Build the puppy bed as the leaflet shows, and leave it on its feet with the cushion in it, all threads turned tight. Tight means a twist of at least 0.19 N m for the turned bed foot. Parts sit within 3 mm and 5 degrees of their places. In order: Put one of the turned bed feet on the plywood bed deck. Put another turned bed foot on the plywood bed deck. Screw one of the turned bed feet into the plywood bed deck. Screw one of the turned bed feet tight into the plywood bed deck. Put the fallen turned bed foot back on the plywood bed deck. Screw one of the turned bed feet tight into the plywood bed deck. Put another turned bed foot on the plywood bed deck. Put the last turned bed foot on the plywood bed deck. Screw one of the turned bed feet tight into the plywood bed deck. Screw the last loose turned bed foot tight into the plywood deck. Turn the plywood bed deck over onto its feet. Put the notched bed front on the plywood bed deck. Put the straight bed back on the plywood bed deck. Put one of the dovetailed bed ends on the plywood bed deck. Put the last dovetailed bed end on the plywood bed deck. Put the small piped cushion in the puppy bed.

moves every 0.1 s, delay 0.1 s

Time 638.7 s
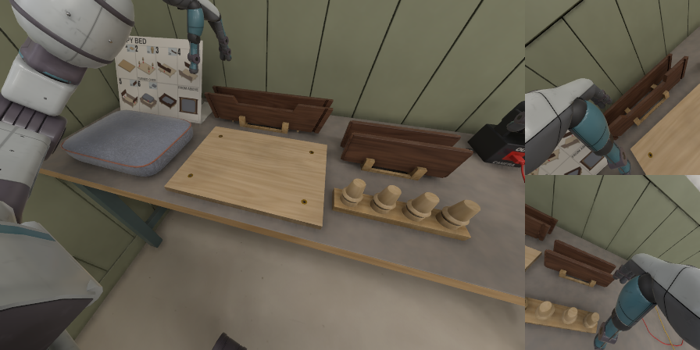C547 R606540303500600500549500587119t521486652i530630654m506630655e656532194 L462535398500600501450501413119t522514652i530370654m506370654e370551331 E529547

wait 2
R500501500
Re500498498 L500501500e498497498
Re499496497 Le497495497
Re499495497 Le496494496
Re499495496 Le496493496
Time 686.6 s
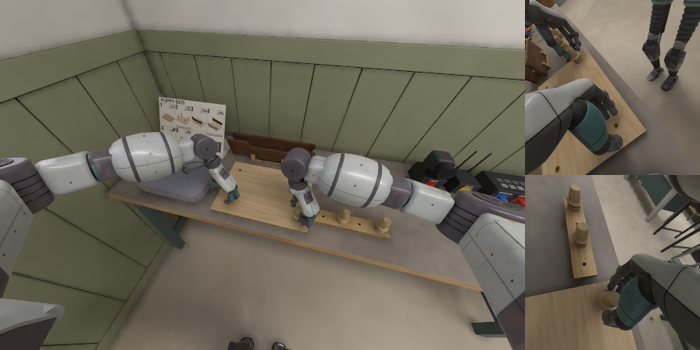C547 R536656345477595519573530438044t521525653i534590654m509591654e624588300 L454658366470595502405470509044t521474653i534410655m509409654e360572304 E505547

R501500503500451499500 L500500502501451500500e487511480
R501499503500452500500 L499500503501451500500e489524476
R500501501499452500500 L498502502501452500500
R500499502500453500500 L498499503502453500500
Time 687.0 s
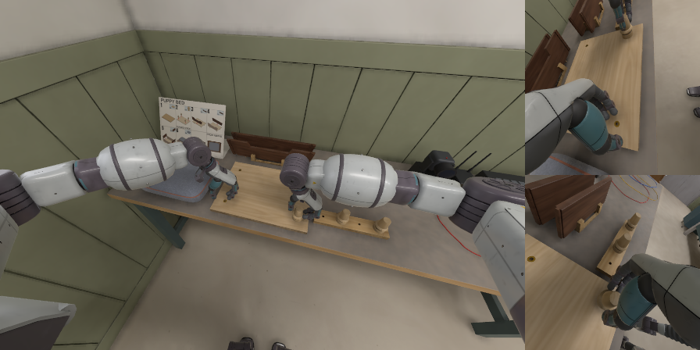C547 R536657345471596502595529491044t521525653i534590654m509591654e628579301 L454658366474595484417470453044t521474653i534410655m509409654e356578297 E505547

R500499503501453500500 L498498502502453500500
R499501502500453501500 L498501501501452500500
R499500502500452501500 L497501500501451501500
R498500502500450501500 L497500501501449501500
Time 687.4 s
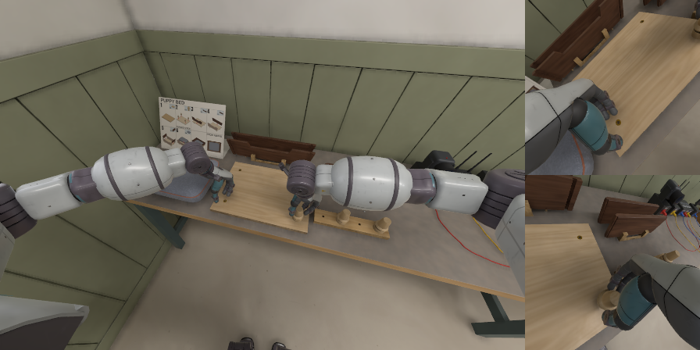C547 R536656345476596484580529552045t521525653i534591654m509591654e633571300 L454658366490595472465470411044t521474653i534410655m509409654e355582293 E505547

R497500502500447501500m500499500e516478491 L497500500501447501500
R497500501500445501500 L497500500501444502500
R497499500500444501500t500502500i500498500m501500500 L497500500500443502500t500496500i500502500m500501500e518518509
R497500499500445501500t500505500i500495500 L497501498500444502500t500493500i500505500m500505500
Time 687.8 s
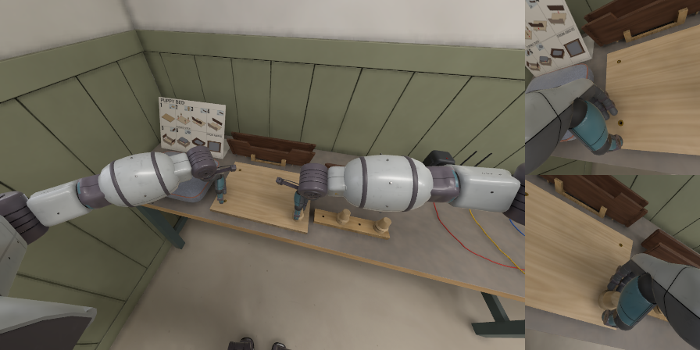C547 R536656345494596471522529593045t521526653i534591654m509592654e639563296 L454658366513595473537470412044t521474653i534410655m509409654e360589295 E505547

R497500499500446501500t500508500i500492500 L498500498500446502500i500508500m500508500
R497501499499449501500t500510500i500490500 L499502497500449502500t500495500i500505500m500510500e522523509
R498500499499452501500t500504499i499499499m499496499e502481503 L499501498500452502500t500496500i500505500m500504500
R499500500499462501500 L499500498499462502500t500496500i500505500m500504500
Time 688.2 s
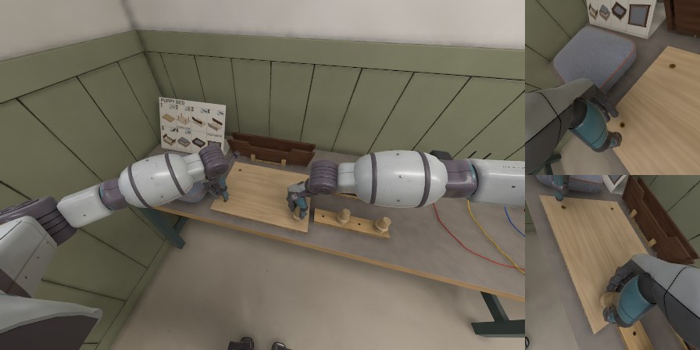C547 R536656345516596475452530583033t522534653i534583655m510592654e641555296 L454658366528595489587470461029t521467653i534417655m509419654e368598298 E505547

Rt500504498i499498499m500493499 L500500498499480501500t500498500i500501500m500501500
Rt500506499i500496500 Lt501487496i499506498m500507498
Rt500507499m500494500 Lt500498500i500501500m500501500
R500500499500509501500t499508499 L500500500500510501500t501492498i499505499m500503499
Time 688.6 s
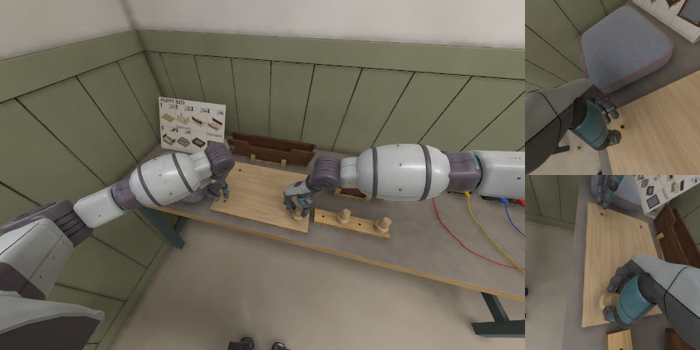C547 R536656345521596480433529568032t523533653i533583654m509589654e640553297 L454658366529595496594470485015t522458652i533422654m509423653e371600298 E505547

R501501500500526500500t499509498i499496499m500494498 L501501502500527500500t500505502i500498501m500497501
R503501500499541500500t501511498m500493498 L501500502500541500500t500504501m500498501e482479497
R503501500499548500500i500496499 L501500502500548500500
R503501500500551499500t501511497i500496499m499491498e495516502 L501499502500551499500
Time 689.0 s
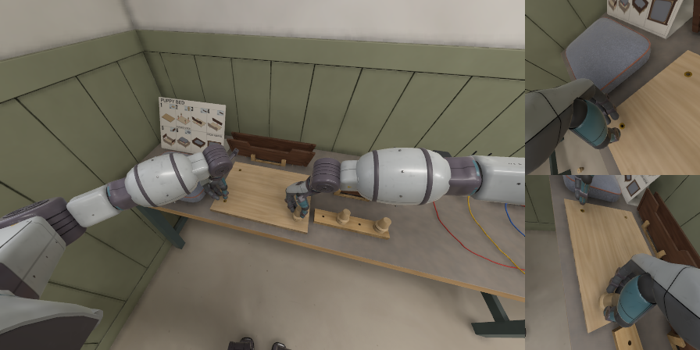C547 R536656345510596473464529589030t521534653i533582654m509590655e641559295 L454658366524596484581471449020t522461653i533421654m509421654e365594297 E505547

R503501499500554499500t501511497i499495499m499490497 L502500501500553499500
R503501498499556499500t501512497m499489497 L502498501500555499500
R504501497499557499500t501513497i499494499 L503500500500556499500e483479493
R503501496499556499500m500488497 L503499501500555498500
